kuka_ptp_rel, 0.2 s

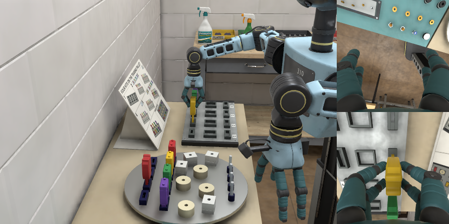R joints 100 107 -114 98 88 -75 6, 310 -564 112, 2 5 -100, 97 -26 1, 18, tips 19 -16 131, 19 18 131, -19 18 131, -19 -17 131. L joints 25 109 -13 111 -69 96 -75, 358 442 338, 0 0 -100, 0 -100 0, 112, tips 19 66 131, 19 -66 131, -19 -66 131, -19 66 131. Torso joints 799. Base. Camera 688 1088 843, -14 -90 -42, -99 16 -2

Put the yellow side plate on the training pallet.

R: PTP_REL {A1 -0.66, A2 0.04, A3 -0.23, A4 1.76, A5 -1.96, A6 0.77, A7 2.19}
R: GRIP(3.6)
L: PTP_REL {A1 0.05, A2 0.01, A3 -0.06, A4 0.00, A5 0.00, A6 -0.01, A7 -0.02}
